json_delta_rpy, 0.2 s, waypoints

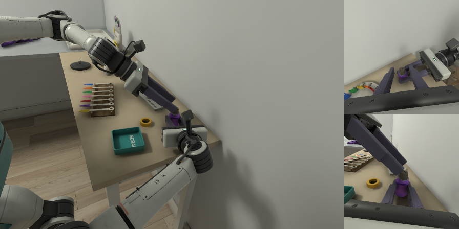R 595 109 21, 19 94 -29, 98 -20 0, 32. L 578 105 94, 75 -28 -61, -34 -94 2, 51. Base. Camera 333 -380 437, 38 72 -58, 91 -40 10

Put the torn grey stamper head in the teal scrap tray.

{"right": {"position": {"x": -0.3, "y": 0.3, "z": 0.0}, "rotation": {"roll": 0.1, "pitch": 0.0, "yaw": 0.0}, "grip": 0.00}, "left": {"position": {"x": 15.7, "y": -6.2, "z": -12.4}, "rotation": {"roll": 0.4, "pitch": -2.5, "yaw": -2.0}}}
